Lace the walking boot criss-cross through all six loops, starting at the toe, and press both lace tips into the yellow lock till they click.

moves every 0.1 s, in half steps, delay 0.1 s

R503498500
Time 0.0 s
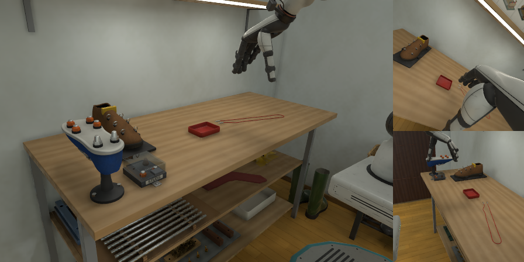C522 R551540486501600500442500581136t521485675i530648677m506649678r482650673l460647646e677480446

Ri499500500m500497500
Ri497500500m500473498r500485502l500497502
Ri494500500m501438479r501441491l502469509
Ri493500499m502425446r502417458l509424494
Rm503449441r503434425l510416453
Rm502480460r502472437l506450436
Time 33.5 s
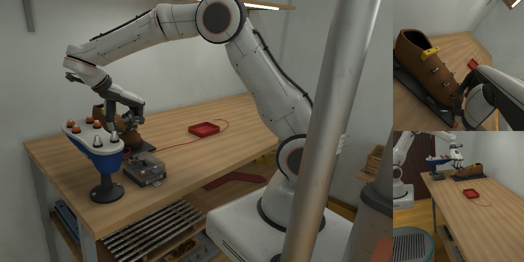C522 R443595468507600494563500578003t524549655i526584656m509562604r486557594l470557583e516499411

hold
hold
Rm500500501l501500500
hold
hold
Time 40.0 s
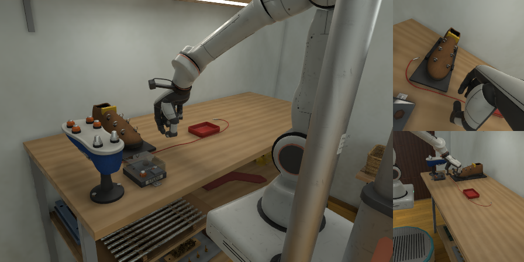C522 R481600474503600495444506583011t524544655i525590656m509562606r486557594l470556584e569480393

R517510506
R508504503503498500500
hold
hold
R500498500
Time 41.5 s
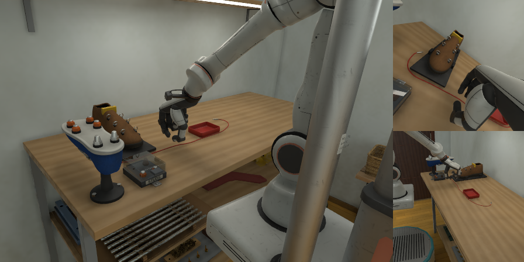C522 R483603476501600499437501578011t524544655i525590656m509562606r486557594l470556584e568480394

R482536522501492501500
R485538522501490501500
R489536518501492501500
R494528511
R498520504
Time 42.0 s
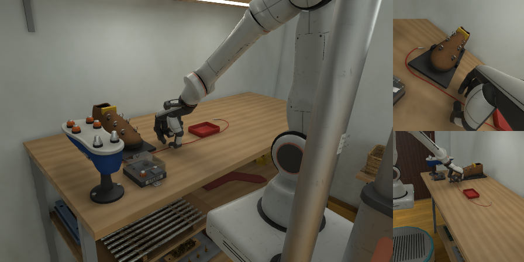C522 R479613480501600499432501574011t524544655i525590656m509562606r486557594l470556584e559481403

R501512501
R503506500
R503506500i499501501
Ri499501502
hold
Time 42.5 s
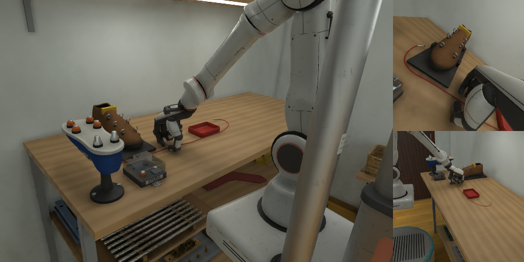C522 R478614481500600500432500574010t524543654i525588655m509562606r486557594l470556584e558481404

hold
R504504499
R504502499t501503501i500499502
Rt500505500i500496501
Rt500505500
Rt500504500i501495500
Ri500496501
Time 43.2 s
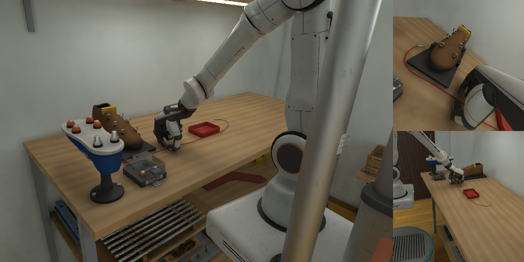C522 R478614481500600500432500574003t524549655i525585656m509562606r486557594l470556584e558481404

Rt500503500i500496501
Rt500503500i500496501
R503504497t500504500i501495501
Rt500504500
Rt500504500i500495501
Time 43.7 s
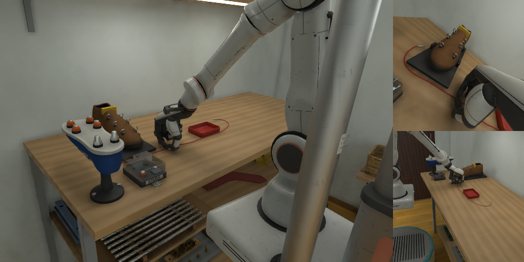C522 R478614481500600500432500574000t524554655i527578656m509562606r486557594l470556584e558481404

Rt500504499i500496500
Rt500504500i500496500
Rt500504500i501496500
Rt500505500
Rt500501499i500499500
Rt500503498i500497499m500500499r500500499
Rt500505497i500495498m500499495r500500496l500500496
Rl501500496
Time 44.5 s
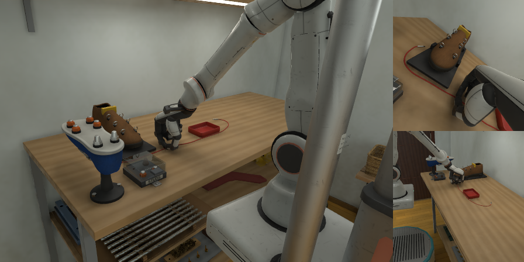C522 R478614481500600500432500574000t524557655i527574657m509562605r486557593l470556584e558481404

Rm500500495r500500496l501501496
Ri501496498m500500495r500500496l501501496
Rr500500496
R504504499m500500496r500501496l500501497
R510502499m500500496r500501497l500501497
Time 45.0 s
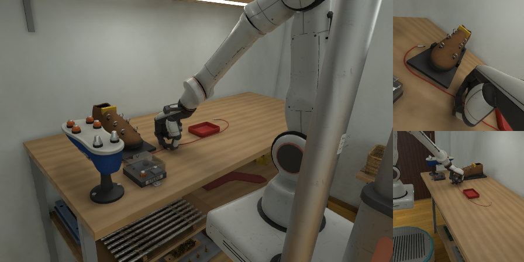C522 R478614481500600500432500574000t524557655i527574657m509562597r486557586l470557577e558481404

R517498501500502500500m500501496r499501497
R525490504500506500500r499502498l500501498
R532482506500508500500m500501498
R535478506500510500500r500502499
R538478509500510500500r500502499
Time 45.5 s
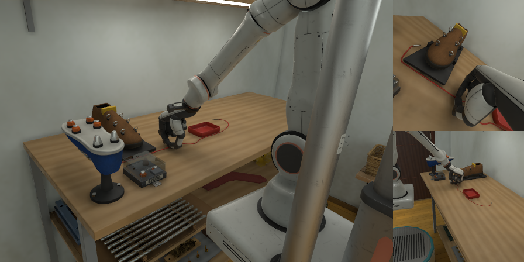C522 R484612482500600500436500577000t524557655i527574657m509563592r486559582l469559574e563480400

R541478509499508499500
R542480511500506497500
R545484516500504497500
R547486519499504496500
R547486522
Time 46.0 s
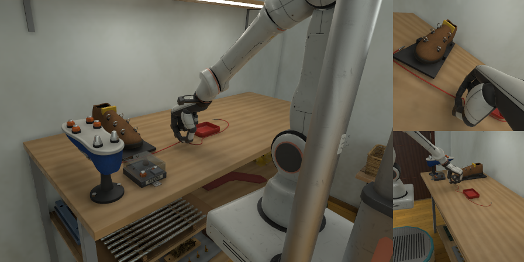C522 R495607485500600500441500581000t524557655i527574657m509563591r486560582l469559574e568480394

R551488524
R553490525
R551490524
R551490524500498500500
R553492522
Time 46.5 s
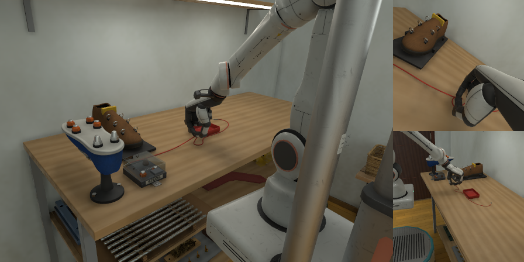C522 R508604491501600499442501581000t524557655i527574657m509563591r486560582l469559574e569480391

R554494524501500501500
R553498525
R553502525
R550504525
R551506527
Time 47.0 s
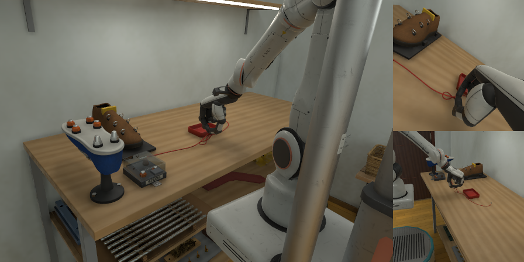C522 R523603498499600500441500581000t524557655i527574657m509563591r486560582l469559574e568480392

R550506525
R553504525
R551504524
R550504525
R550506525
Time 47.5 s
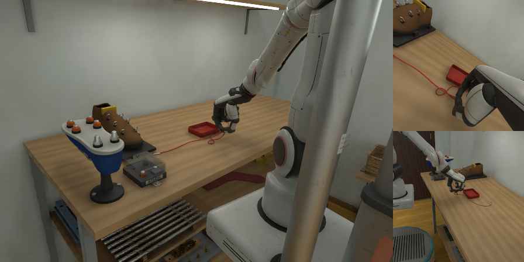C522 R536604505499600500441500581000t524557655i527574657m509563591r486560582l469559574e567480397

R551506524
R551504524
R548506524
R546508523
R539514519
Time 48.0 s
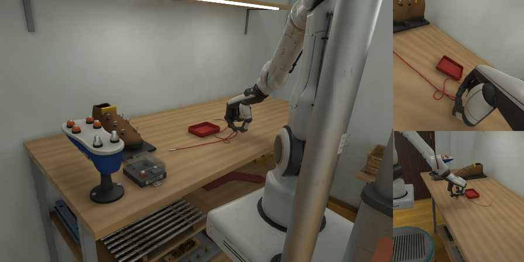C522 R550606511499600499441500581000t524557655i527574657m509563591r486560582l469559574e569481405

R530516516
R523520514
R518520511501500499500
R514514506
R508510503
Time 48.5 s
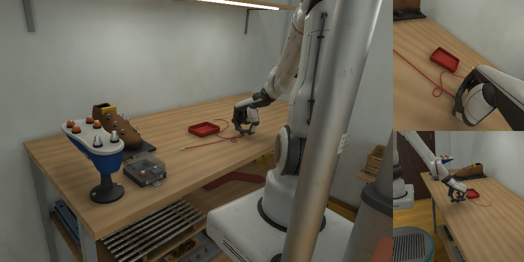C522 R557611515500600499441500581000t524557655i527574657m509563591r486560582l469559574e570482412

hold
hold
hold
hold
hold
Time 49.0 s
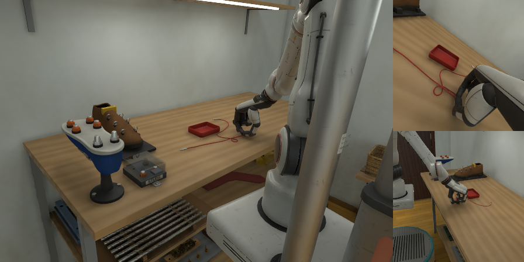C522 R558612516500600500441500581000t524557655i527574657m509563591r486560582l469559574e570482413

hold
hold
hold
hold
hold
hold
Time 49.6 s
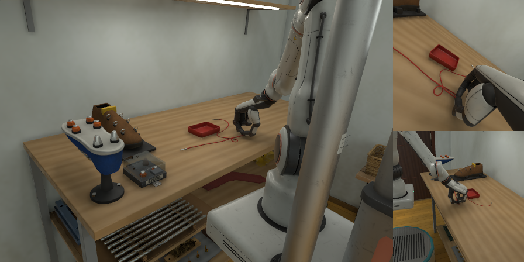C522 R558612516500600500441500581000t524557655i527574657m509563591r486560582l469559574e570482413

hold
hold
hold
hold
hold
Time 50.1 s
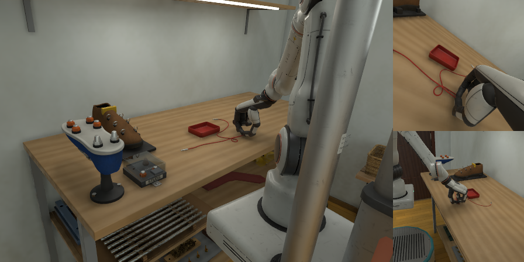C522 R558612516500600500441500581000t524557655i527574657m509563591r486560582l469559574e570482413

hold
hold
hold
hold
hold
